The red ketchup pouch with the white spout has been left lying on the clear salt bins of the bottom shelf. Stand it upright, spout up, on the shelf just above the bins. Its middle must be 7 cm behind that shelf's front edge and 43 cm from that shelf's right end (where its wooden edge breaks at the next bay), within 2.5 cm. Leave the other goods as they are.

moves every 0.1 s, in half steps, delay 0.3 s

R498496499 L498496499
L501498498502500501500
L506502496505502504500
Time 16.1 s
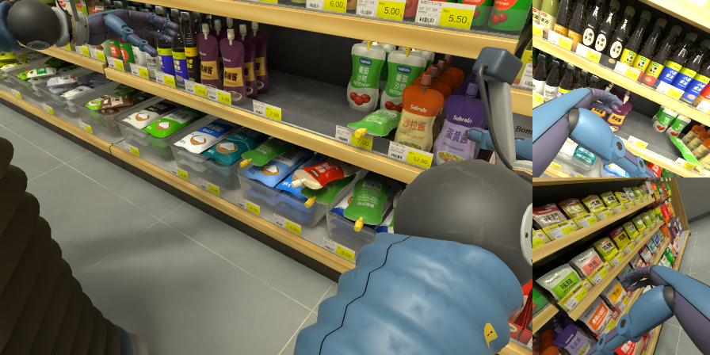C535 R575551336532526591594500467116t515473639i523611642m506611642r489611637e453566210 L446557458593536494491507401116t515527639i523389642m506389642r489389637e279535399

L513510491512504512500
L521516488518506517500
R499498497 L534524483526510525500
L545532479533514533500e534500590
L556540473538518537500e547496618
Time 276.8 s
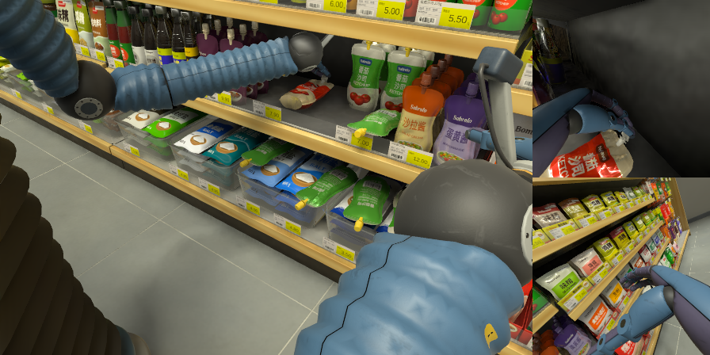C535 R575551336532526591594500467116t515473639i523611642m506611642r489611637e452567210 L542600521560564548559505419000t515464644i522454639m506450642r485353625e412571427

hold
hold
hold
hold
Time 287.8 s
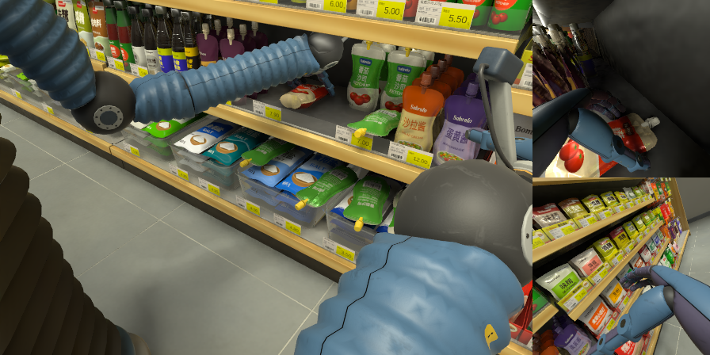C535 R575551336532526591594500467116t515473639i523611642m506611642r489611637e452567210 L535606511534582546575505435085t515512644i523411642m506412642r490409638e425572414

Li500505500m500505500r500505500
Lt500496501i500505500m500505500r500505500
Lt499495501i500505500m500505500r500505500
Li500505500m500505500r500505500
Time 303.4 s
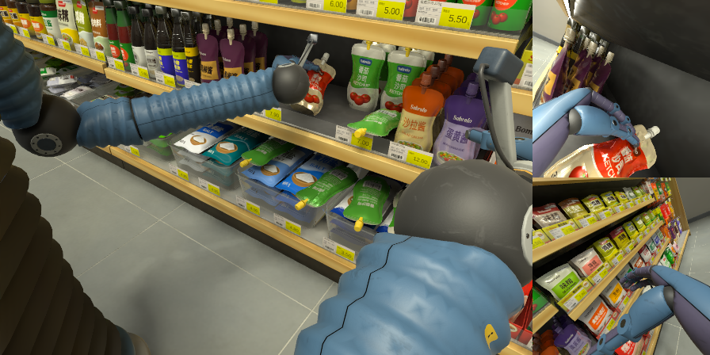C535 R575551336532526591594500467116t515473639i523611642m506611642r489611637e452567210 L528588503562527573576503435002t515479646i520466639m506460642r490455637e399580409

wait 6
L495494496501504498500
L493490492504506495500
L488488488509510491500
L485484484510516487500
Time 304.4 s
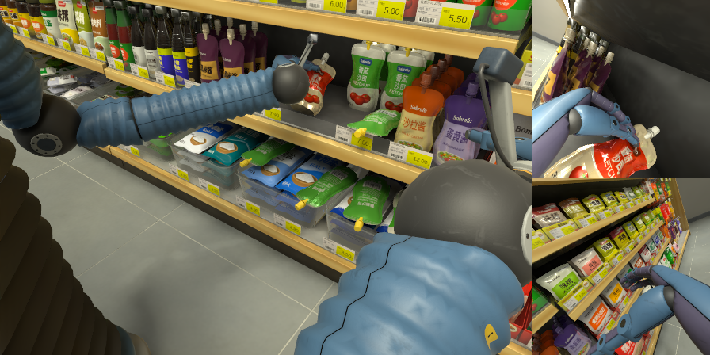C535 R575551336532526591594500467116t515473639i523611642m506611642r489611637e452567210 L528588503563527573575503434002t515479646i520466639m506460642r490455637e398580409

L482482481511518485500
L482482481512518483500
L482484481510520483500
L484486482509520484500
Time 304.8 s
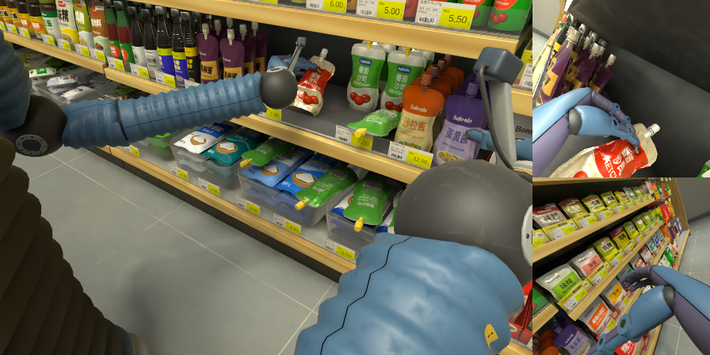C535 R575551336532526591594500467116t515473639i523611642m506611642r489611637e452567210 L526585499572517568568502427001t515479646i520466639m506460642r490455637e388581411

L485486480509520484500
L485490480508522486500
L485490480508522486500e451488530
L485490480507522485500e455486530
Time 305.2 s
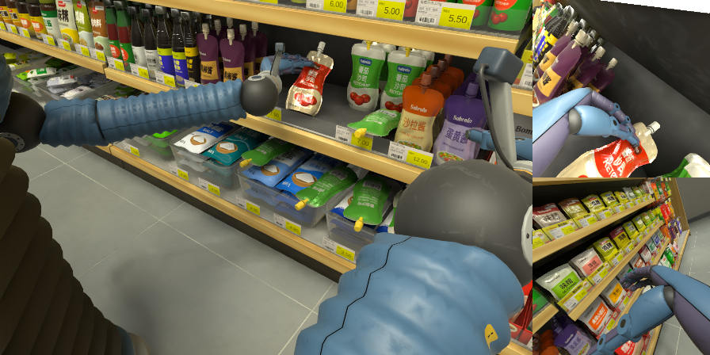C535 R575551336532526591594500467116t515473639i523611642m506611642r489611637e452567210 L523583495582503557557500418001t515479646i520466639m506460642r490455637e377580414

L486492478506522487500e459488527
L487492481506522487500e462486526
L489494482504520486500e465486528
L489492480503520488500
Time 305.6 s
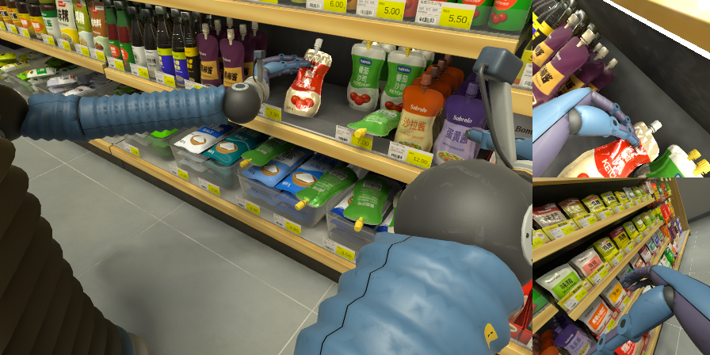C535 R575551336532526591594500467116t515473639i523611642m506611642r489611637e452567210 L521581490590492544544500410002t515479646i520466639m506460642r490455637e367578420

L490496478505522489500
L489496480505522489500
L490496482502520490500
L491496481502520492500
